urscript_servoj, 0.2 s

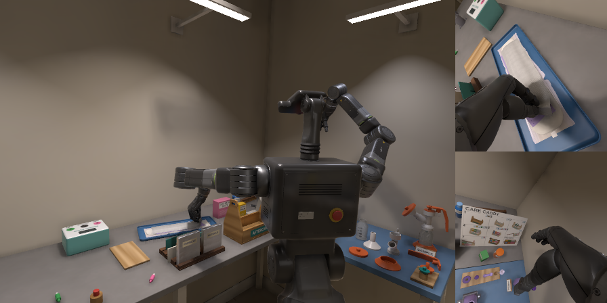R joints 123 44 -70 75 -97 106 -150, 482 -293 562, 0 0 -100, 100 0 0, 96, tips 15 -12 123, 21 106 124, 4 106 125, -13 107 122, -28 104 102. L joints 79 42 -97 68 72 -89 136, 532 370 40, 8 -25 -96, 29 -92 26, 0, tips 15 -37 127, 24 -50 126, 7 -51 126, -10 -43 57, -22 -41 51. Torso joints 371. Base. Camera -797 386 597, 98 -13 -13, -13 -99 3
servoj([2.1524, 0.7646, -1.2143, 1.3117, -1.6981, 1.8570, -2.6192]) # right
rq_move(0) # right
set_thumb([0.015, -0.012, 0.123]) # right
set_index([0.021, 0.106, 0.124]) # right
set_middle([0.004, 0.106, 0.125]) # right
set_ring([-0.013, 0.107, 0.122]) # right
set_little([-0.028, 0.104, 0.102]) # right
servoj([1.3839, 0.7380, -1.6910, 1.1825, 1.2596, -1.5561, 2.3761]) # left
rq_move(255) # left
set_thumb([0.015, -0.037, 0.127]) # left
set_index([0.024, -0.050, 0.126]) # left
set_middle([0.007, -0.051, 0.126]) # left
set_ring([-0.010, -0.043, 0.057]) # left
set_little([-0.022, -0.041, 0.051]) # left
set_torso([0.371])
set_base([0.000, 0.000, 0.0000])

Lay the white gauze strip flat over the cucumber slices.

servoj([1.3987, 0.7491, -1.6844, 1.2040, 1.2624, -1.5766, 2.3793]) # left
rq_move(154) # left
set_thumb([0.016, -0.020, 0.125]) # left
set_index([0.025, -0.075, 0.126]) # left
set_middle([0.007, -0.077, 0.125]) # left
set_ring([-0.010, -0.041, 0.062]) # left
set_little([-0.022, -0.039, 0.056]) # left
set_base([0.000, 0.000, -0.0001])
